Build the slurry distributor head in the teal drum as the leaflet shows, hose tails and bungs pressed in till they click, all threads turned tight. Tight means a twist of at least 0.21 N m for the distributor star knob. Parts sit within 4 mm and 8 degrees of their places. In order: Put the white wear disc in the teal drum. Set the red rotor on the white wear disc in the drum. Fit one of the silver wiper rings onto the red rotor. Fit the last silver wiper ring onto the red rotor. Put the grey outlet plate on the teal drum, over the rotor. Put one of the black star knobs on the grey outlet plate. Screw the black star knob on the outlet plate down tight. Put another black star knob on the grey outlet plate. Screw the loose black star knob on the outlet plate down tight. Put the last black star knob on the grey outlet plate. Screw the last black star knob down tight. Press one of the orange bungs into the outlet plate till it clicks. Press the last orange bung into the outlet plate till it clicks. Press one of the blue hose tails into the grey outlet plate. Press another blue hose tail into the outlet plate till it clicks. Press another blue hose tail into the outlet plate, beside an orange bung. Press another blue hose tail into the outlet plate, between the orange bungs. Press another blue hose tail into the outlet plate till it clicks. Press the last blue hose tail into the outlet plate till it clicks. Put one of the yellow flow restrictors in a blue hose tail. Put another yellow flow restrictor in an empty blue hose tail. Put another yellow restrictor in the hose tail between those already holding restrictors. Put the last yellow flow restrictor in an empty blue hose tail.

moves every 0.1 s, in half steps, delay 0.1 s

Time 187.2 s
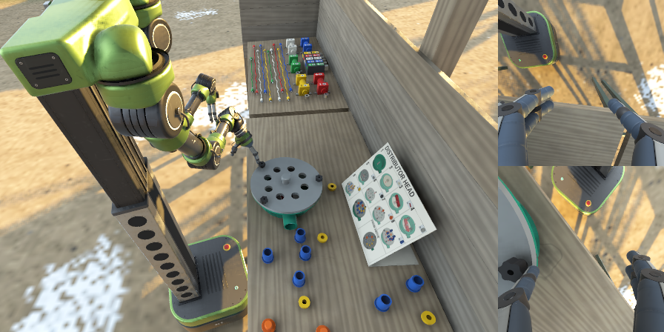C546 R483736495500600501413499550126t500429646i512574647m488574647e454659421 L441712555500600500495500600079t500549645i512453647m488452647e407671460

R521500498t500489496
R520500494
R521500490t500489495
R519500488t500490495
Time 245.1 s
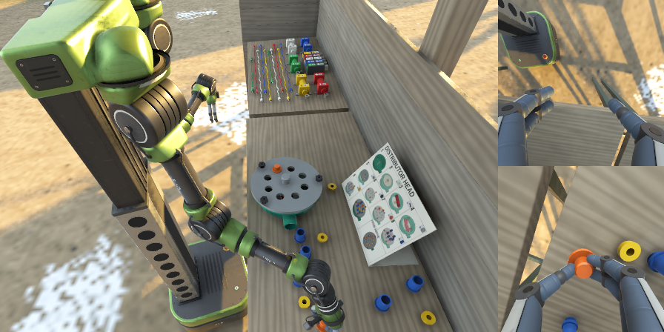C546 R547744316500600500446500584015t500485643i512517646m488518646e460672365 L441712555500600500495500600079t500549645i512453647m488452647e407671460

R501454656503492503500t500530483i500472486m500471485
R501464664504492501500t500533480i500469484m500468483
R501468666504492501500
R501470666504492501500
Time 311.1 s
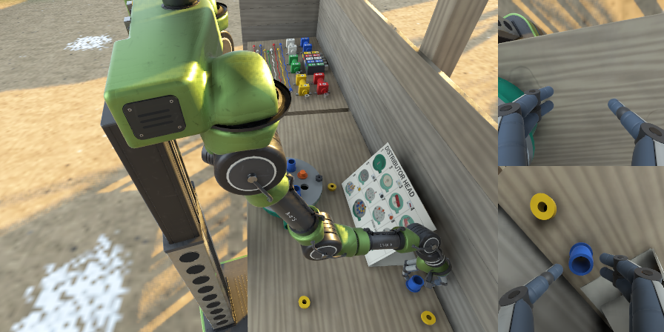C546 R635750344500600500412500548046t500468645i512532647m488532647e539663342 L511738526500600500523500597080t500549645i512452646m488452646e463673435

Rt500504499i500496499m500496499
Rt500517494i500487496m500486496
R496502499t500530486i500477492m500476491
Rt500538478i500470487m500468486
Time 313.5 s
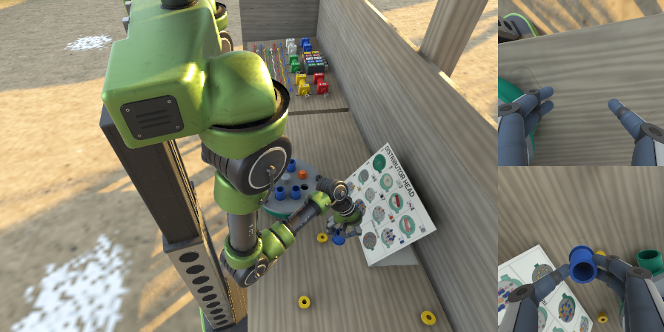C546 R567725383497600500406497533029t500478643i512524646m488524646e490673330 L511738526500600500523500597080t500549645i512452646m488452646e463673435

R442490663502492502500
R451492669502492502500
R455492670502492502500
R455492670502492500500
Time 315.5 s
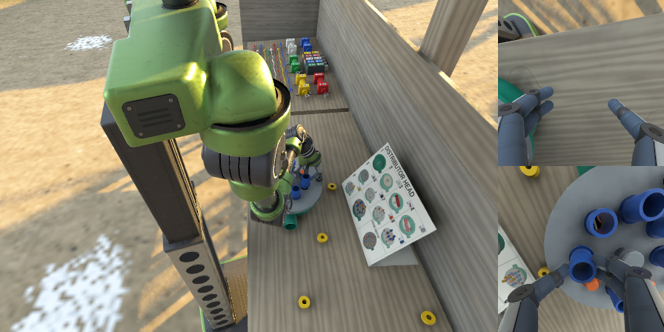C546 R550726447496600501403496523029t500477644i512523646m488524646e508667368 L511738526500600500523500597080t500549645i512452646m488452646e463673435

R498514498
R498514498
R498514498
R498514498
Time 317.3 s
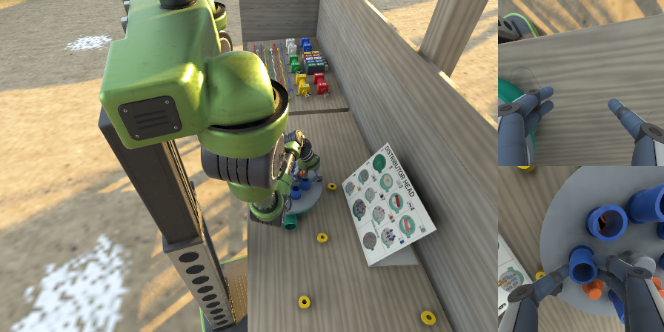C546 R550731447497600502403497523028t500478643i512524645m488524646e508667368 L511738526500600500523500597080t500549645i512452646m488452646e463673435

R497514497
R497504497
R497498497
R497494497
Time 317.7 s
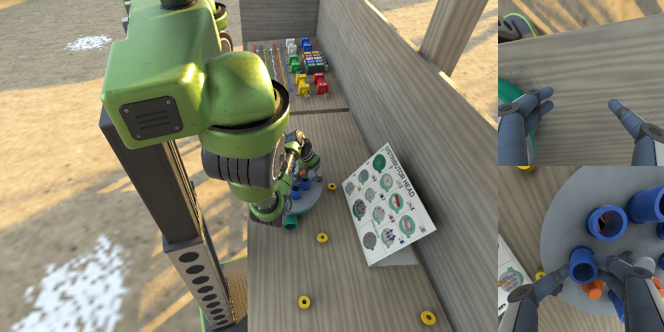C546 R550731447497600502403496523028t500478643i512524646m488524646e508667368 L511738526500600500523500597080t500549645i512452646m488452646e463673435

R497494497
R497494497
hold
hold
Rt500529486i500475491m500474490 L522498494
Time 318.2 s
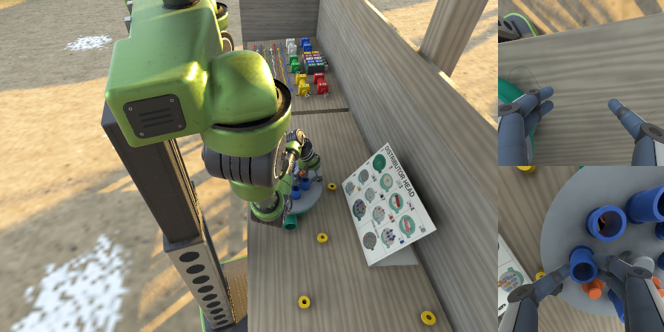C546 R550730447497600502403496523029t500478643i512524646m488524646e507668368 L511738526500600500523500597080t500549645i512452646m488452646e463673435

R498496498t500512496i500490497m500490497 L551498493
Rt500499500i500501500m500501500 L593498487502504500500
R498496498t500498500i500502500m500502500 L627498482502506500500
R498494498t500498500i500503500m500503500 L654498478500510500500
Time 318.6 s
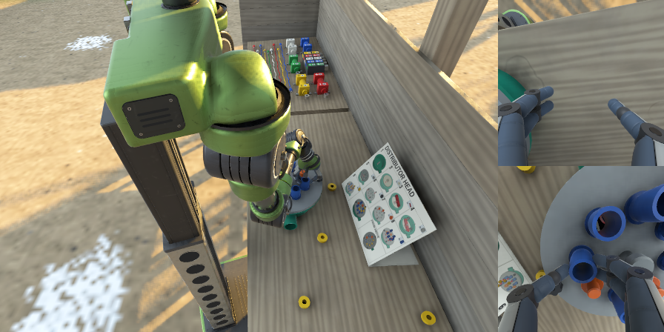C546 R550730447497600502403497523033t500475644i512526646m488526646e507667368 L523738525500600500525500597080t500549645i512452646m488452646e465673441

R498492498t500497500i500504500m500504500 L669498475500510498500
R497474493t500488501i500512500m500512500 L674498472500512498500
R496458483500504500500t500477501i500519500m500519500 L672496463500512498500
R485450446500512500500t500479501i500518500m500518500 L662496441500512500500
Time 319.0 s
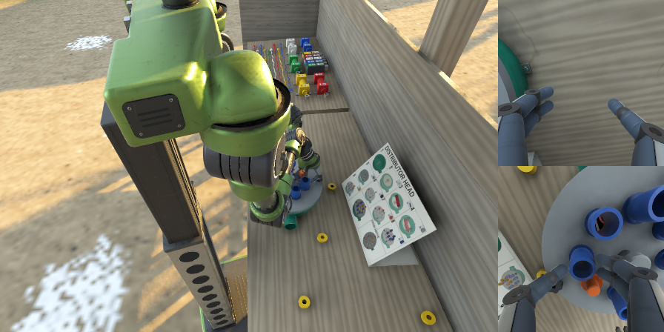C546 R549727446497600502403497523054t500465645i512536646m488536647e507668367 L551738521500600501531500595080t500549645i512452646m488452646e478672451

R472454402498522498500i500512500 L646496413500512498500
R462470365498528498500i500506500 L618496380500512498500
R454484343498532498500 L589496354500512498500
R452494332498534498500 L566498336500512500500
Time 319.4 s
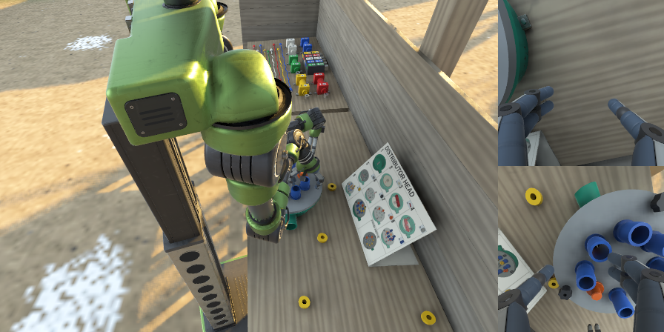C546 R545721428499600502407498536079t500451645i512547646m488548646e502672352 L572738505500600501537499593080t500549645i512452646m488452646e488671452

R453498330498536498500 L553500329500512500500
R452502332496536499500 L547504328498512500500
R454508333496536499500 L544512334498510500500
R454514335496536499500 L539534357498510500500
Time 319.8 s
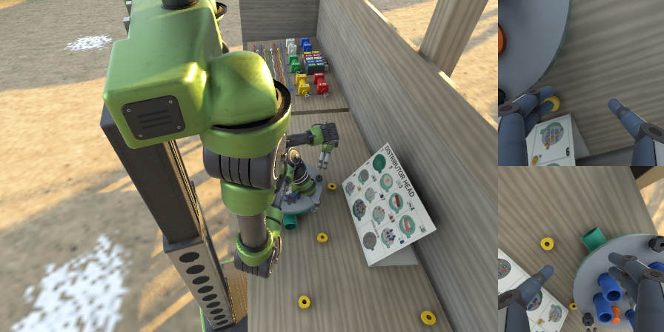C546 R537721401500600501416499554079t500451645i512548646m488548646e494673329 L581739478500600501543499590080t500549645i512452646m488452646e489671447

R454520335498536500500 L530554388498510500500
R452524334498534500500 L517564430
R452526334500534500500 L506560464
R454528336500534500500 L501540488
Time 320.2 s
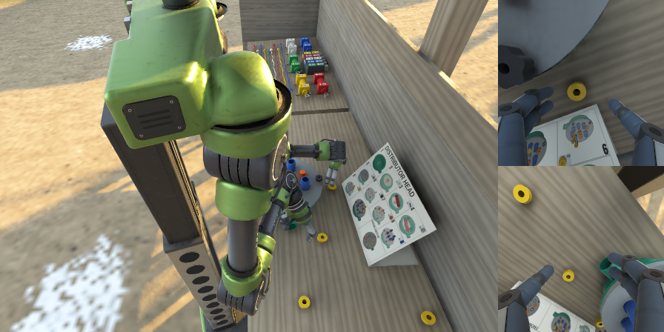C546 R531725377500600501426500568079t500451645i512548646m488548646e488669312 L585747464500600501547499589080t500549645i512452646m488452646e493670444

R455532341498534500500 L498520498
R459538358498532500500
R464546382498528500500
R474550421500520500500
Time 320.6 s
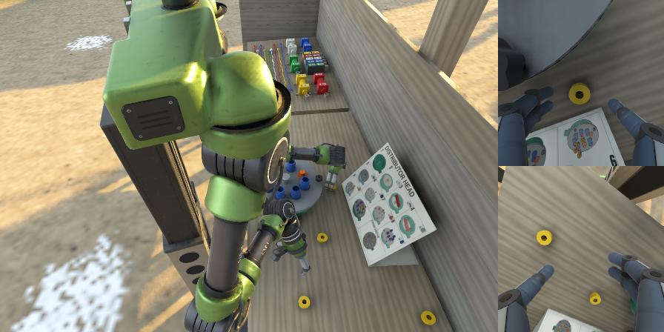C546 R524731350500600500442500581079t500451645i512548646m488548646e471658292 L585750463500600500547500588080t500549645i512452646m488452646e495669444

R485548456500512500500
R494534482
hold
R498508500500502500500
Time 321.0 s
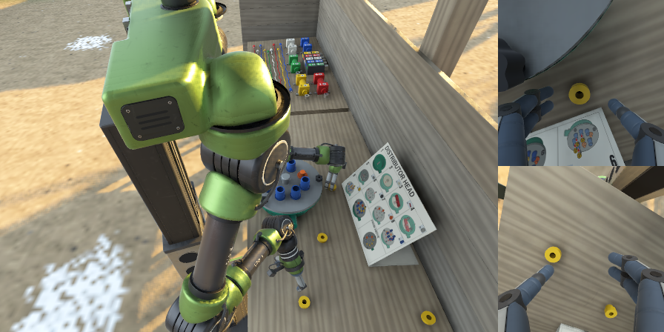C546 R523737345500600501446500584079t500451645i512548646m488548646e466656292 L585750463500600500547500588080t500549645i512452646m488452646e495669444

hold
hold
hold
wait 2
R498498502
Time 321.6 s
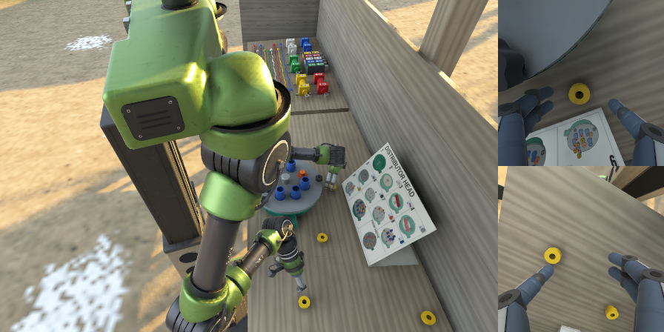C546 R523738345500600500447500585079t500451645i512548646m488548646e466656292 L585751463500600500547500588080t500549645i512452646m488452646e495669444

hold
hold
R498500502
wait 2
L500514498t500492500i500509500m500509500
L503530495500502498500t500488500i500512500m500513500
L505544495t500488500i500512500
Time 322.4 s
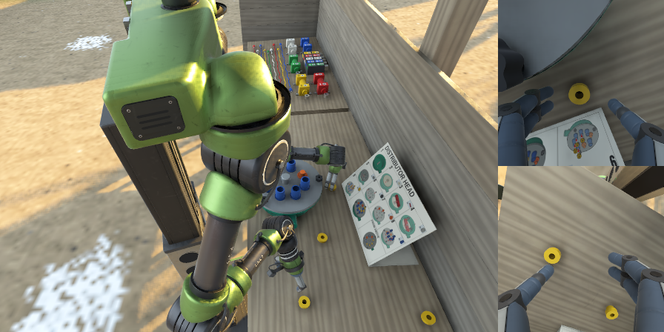C546 R522738345500600501447500585079t500451645i512548646m488548646e466656292 L585752463500600500547500588073t500546646i512456647m488455646e495669444

L503548497t500488500i500512500m500512500
L502540498t500488500i500512500m500512500
L498530500t500488500i500512500m500512500
L498516500t500488500i500512500m500512500
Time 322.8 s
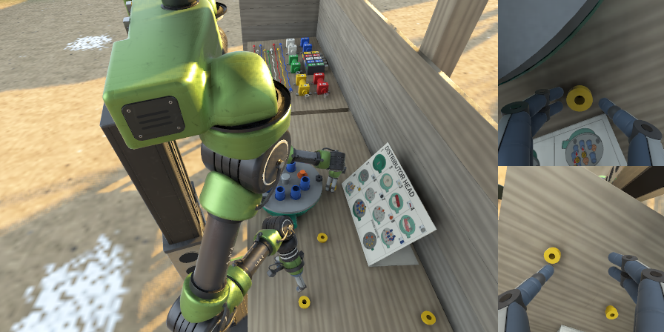C546 R523738345500600501447500585079t500451645i512548646m488548646e466656292 L586758462500600501547499588048t500533646i512468647m488468646e498668444

L498506500500500500500t500495498i500504499m500504499
Lt500482493i500513496m500513496
Lt500469485i500524491m500524491
Lt500462479i500531487m500530487
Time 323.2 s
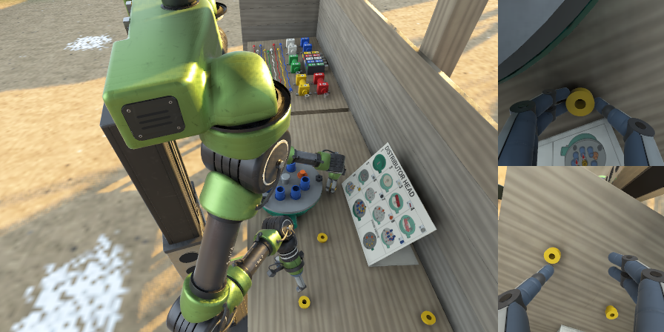C546 R522738345500600501447500585079t500451645i512548646m488548646e466656292 L586760462500600501548499588031t500524644i512476646m488476646e500668444

Lt500464481m500531487
Li500532486
hold
L498488502m500532486
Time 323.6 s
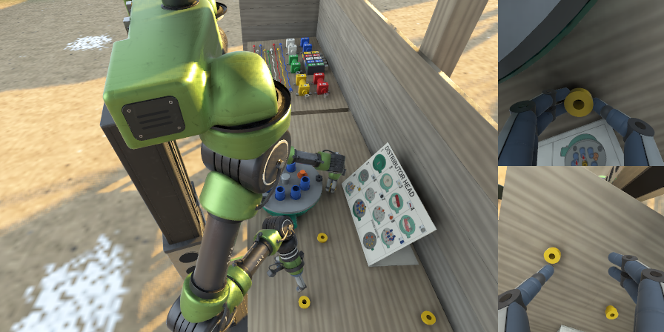C546 R523738345500600501447500585079t500451645i512548646m488548646e466656292 L586760462500600500548499588029t500522643i512476646m488476646e500668444

L498466502
L498432502
L498396500498500502500
L494366499
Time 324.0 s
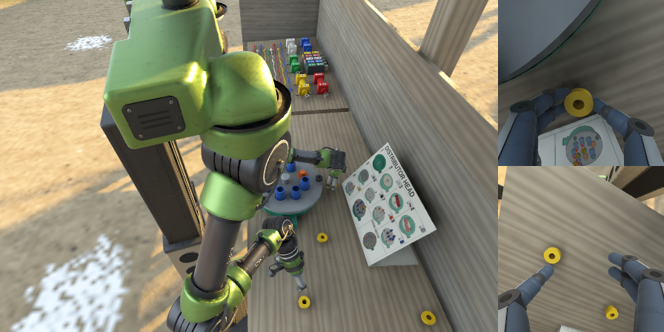C546 R523738345500600501447500585079t500451645i512548646m488548646e466656292 L586752462500600500548500588029t500522643i512476646m488476646e496669444

L488346499495500503500
L462350494
L427366486495500503500
L388398480495500503500
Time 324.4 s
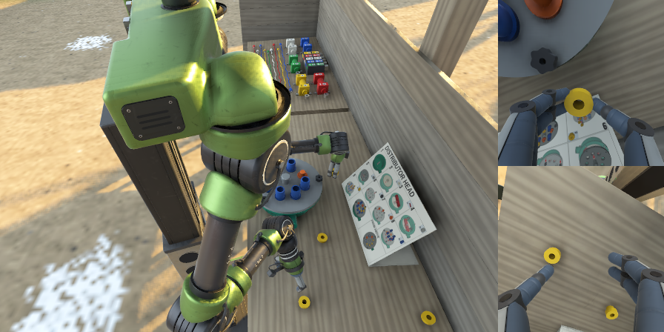C546 R523738345500600501447500585079t500451645i512548646m488548646e466656292 L582728461499600498547502588029t500522643i512476646m488476646e488671444

L358434473495500503500
L341464470
L333482468
L331490468
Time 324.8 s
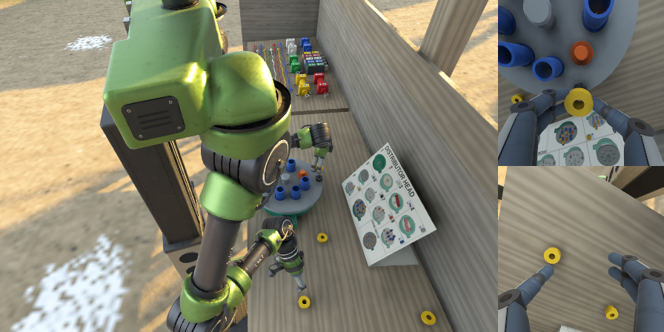C546 R522738345500600501447500585079t500451645i512548646m488548646e466656292 L562720457499600497547504588029t500522643i512476646m488476646e472673443

L331492468
L333494470t500466483
L335494470
L345496470
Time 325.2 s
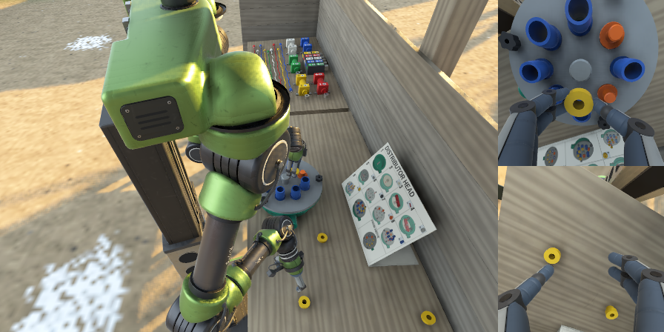C546 R522738345500600501447500585079t500451645i512548646m488548646e466656292 L531719451499600497547504588029t500522643i512476646m488476646e438669446

L358498473
L386504479
L419514487
L452516494
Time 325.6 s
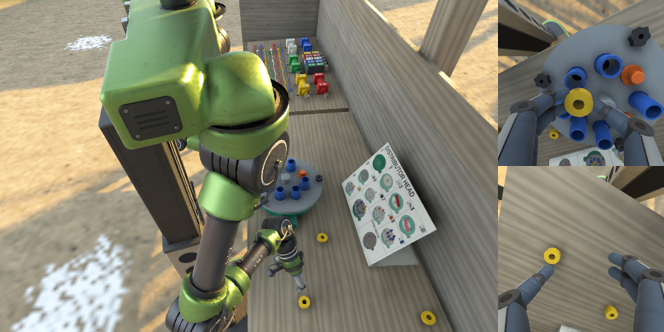C546 R522738345500600501447500585079t500451645i512548646m488548646e466656292 L513719447499600497547504588029t500522643i512476646m488476646e423662453

hold
L492506498
hold
hold
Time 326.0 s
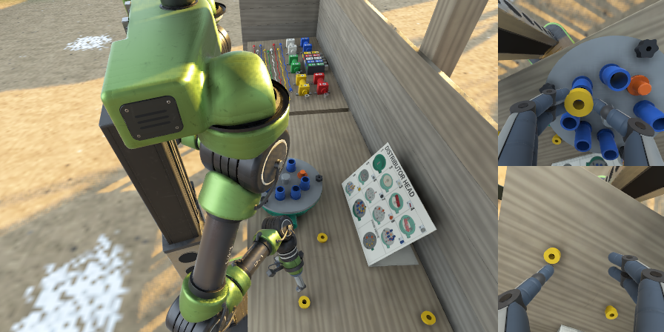C546 R522738345500600501447500585079t500451645i512548646m488548646e466656292 L509721447498600496547504588029t500522643i512476646m488476646e419659458

hold
hold
hold
hold
L502500500
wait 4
L502504502498500500500
L503508503
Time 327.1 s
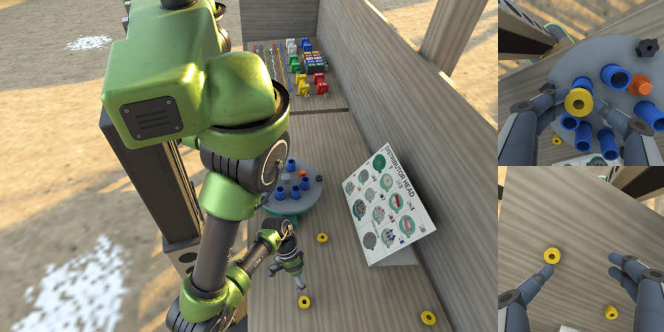C546 R522738345500600501447500585079t500451645i512548646m488548646e466656292 L509721447498600496547504588029t500522643i512476646m488476646e419659457

L505512503t500467484i500533485m500532485
L505514503
L503514503
L502516500
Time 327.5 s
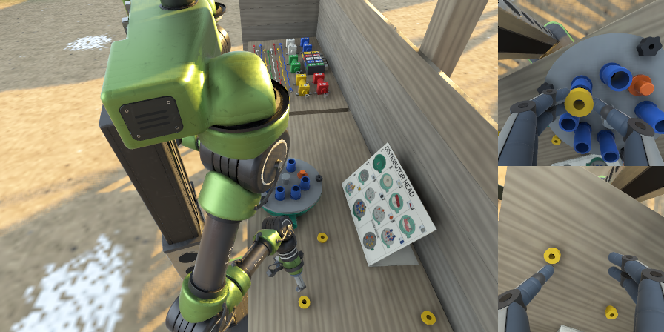C546 R522738345500600501447500585079t500451645i512548646m488548646e466656292 L509722447498600496547505588029t500522643i512476646m488476646e419659456

L500516500
L500516500
L502518500
L502516500
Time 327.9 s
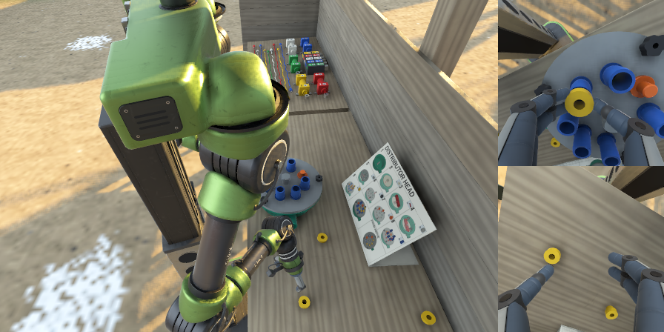C546 R522738345500600501447500585079t500451645i512548646m488548646e466656292 L509725447498600496547505588029t500523644i512477646m488477645e419659456

L500512500
hold
hold
Lt500467484i500530486m500530487
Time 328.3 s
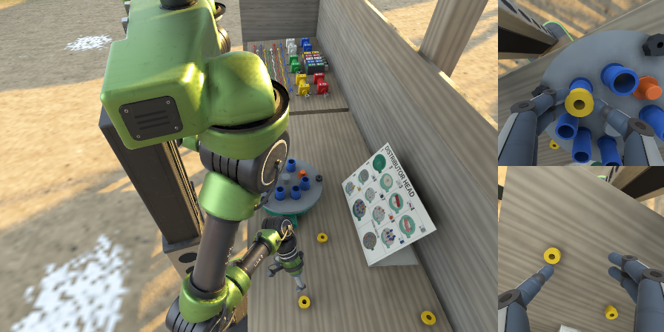C546 R522738345500600501447500585079t500451645i512548646m488548646e466656292 L509726447498600496547505588029t500523644i512477646m488477645e420659456

Lt500483494i500515495m500515495
L502506500t500501500i500500501m500500501
Lt500502500i500499500m500499500
Lt500503500i500498500m500498500
L500504500t500503500i500497500m500497500
L502496500t500509501i500490500m500491500
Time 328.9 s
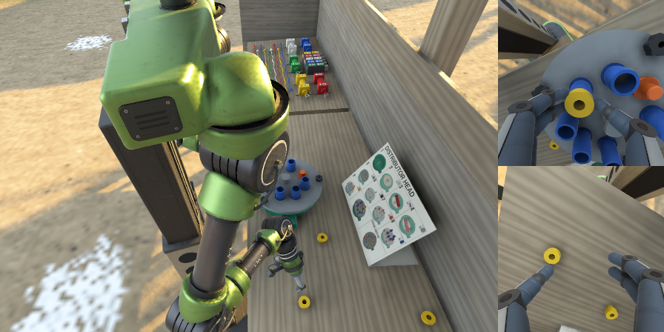C546 R522738345500600501447500585079t500451645i512548646m488548646e466656292 L510727447498600496547505588035t500526644i512473646m488474646e420659456

L502476498t500519501i500480500m500481500
L512456490t500521501i500478500m500480500
L541450462i500485501m500485501
L575456428502500500500i500494500
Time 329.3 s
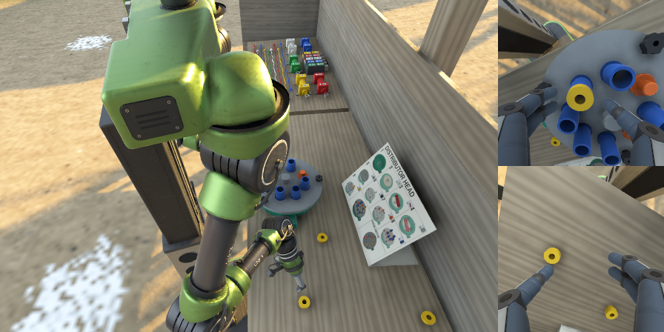C546 R522738345500600501447500585079t500451645i512548646m488548646e466656292 L511722445498600496547505588075t500546645i512453646m488455646e422660457

L604472400504500499500
R502500500 L617492384506500499500m500499500
L623514377
L623534377504500499500
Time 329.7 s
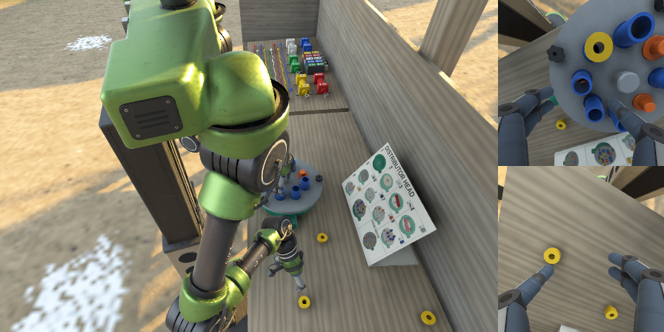C546 R522738345500600500447500585079t500451645i512548646m488548646e466656292 L527719431499600498547502588079t500549645i512452646m488452647e439668457

L618556382
L612572387
L607586394
L602594399
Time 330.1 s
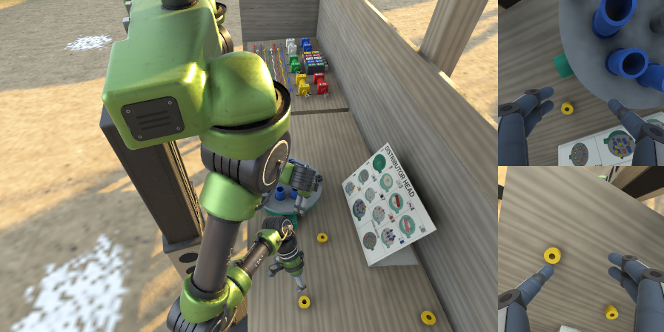C546 R522738345500600500447500585079t500451645i512548646m488548646e466656292 L548730410499600500547500588079t500549645i512452646m488452647e469673442

L588598413
L571594429
L545582454
L524566476
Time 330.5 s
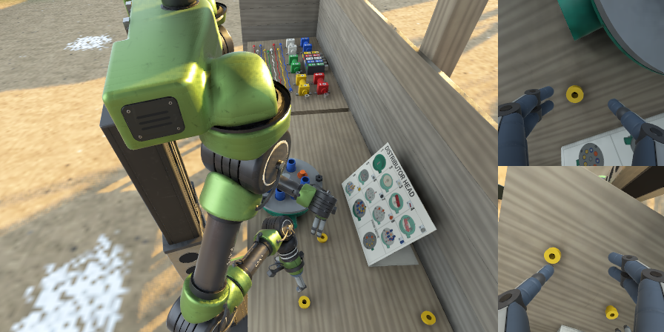C546 R523738345500600501447500585079t500451645i512548646m488548646e466656292 L560744398499600500547500588079t500549645i512452646m488452647e482672433

L508544493
L500522500
hold
hold
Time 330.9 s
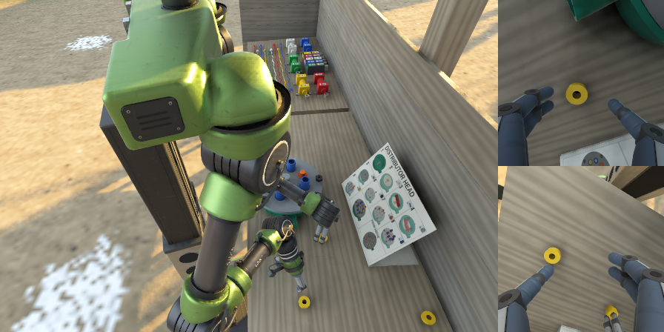C546 R522738345500600501447500585079t500451645i512548646m488548646e466656292 L562751396499600500547501588079t500549645i512452646m488452647e487670429

hold
hold
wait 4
L497508497t500490501i500509500m500508500
L497520493500500498500t500487501i500512500m500512500
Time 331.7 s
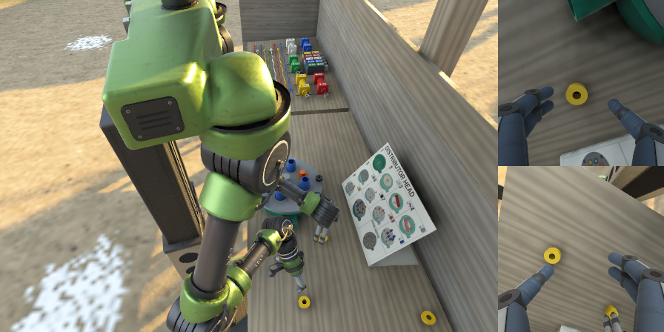C546 R522738345500600501447500585079t500451645i512548646m488548646e466656292 L562752396499600500547501588077t500547645i512453646m488453647e487670429

L498532491t500487500i500512500m500512500
L500538492t500488500i500512500m500512500
L499538494t500488500i500512500m500512500
L499534496t500488500i500512500m500512500
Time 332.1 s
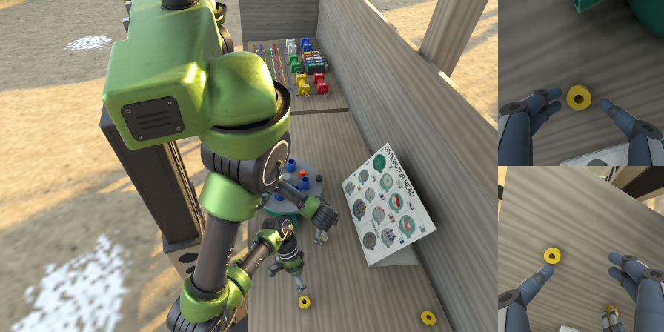C546 R522738345500600501447500585079t500451645i512548646m488548646e466656292 L562756395500600500548500588050t500533646i512466647m488466647e489669427

L498524500t500489500i500512500m500513500
Lt500494500i500505500m500506500
Lt500493498i500504499m500505499
Lt500477490i500516494m500517494
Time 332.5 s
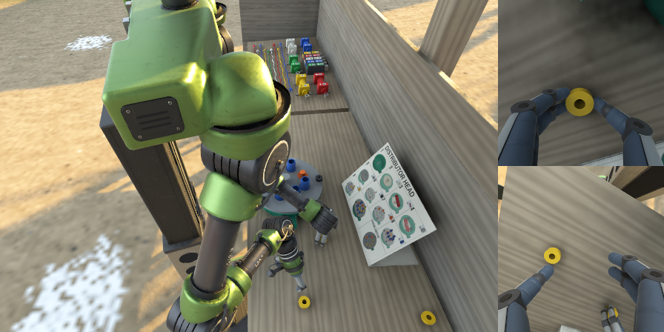C546 R522738345500600501447500585079t500451645i512548646m488548646e466656292 L562760394500600500548500588033t500525646i512475647m488475647e491669426

Lt500464481i500527489m500528488
Lt500462478i500530487m500532486
Lt500462478i500532486m500533485
Lt500463479
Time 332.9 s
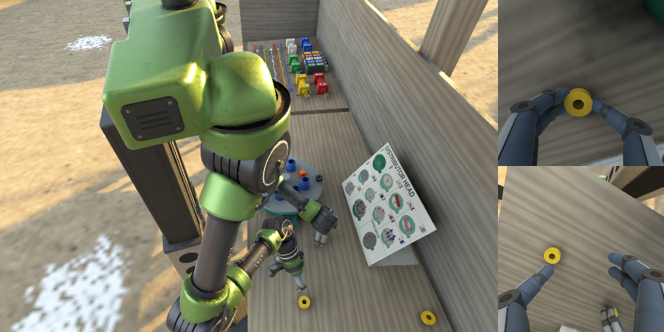C546 R522738345500600501447500585079t500451645i512548646m488548646e466656292 L562760394500600500547500588029t500521644i512476646m488475647e491669426

L498488502m500534485
L498468502500498500500
L494436509500496500500
L487402524498490502500
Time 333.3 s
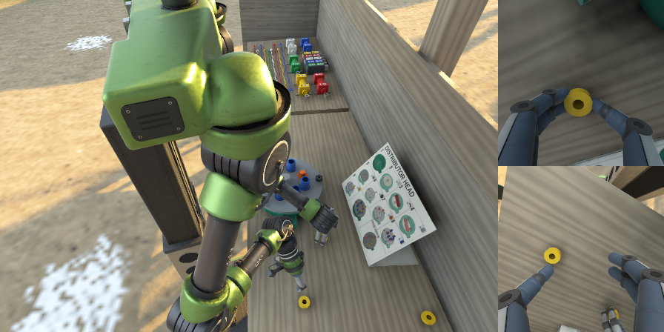C546 R523738345500600501447500585079t500451645i512548646m488548646e466656292 L562756394500600500547500588029t500521644i512476646m488475647e489669427

L472380543498486502500
L459368565495482503500
L447370585495482503500
L437376601495480503500
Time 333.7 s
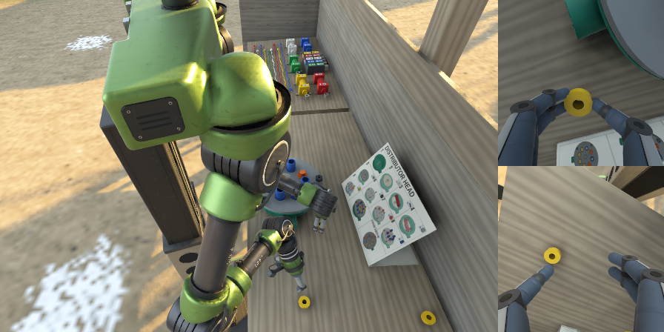C546 R522738345500600501447500585079t500451645i512548646m488548646e466656292 L557736403499600497539503592029t500521644i512476646m488475647e479672436

L431392612498480502500
L424412623500480502500
L422436624500482500500
L426460617502484500500
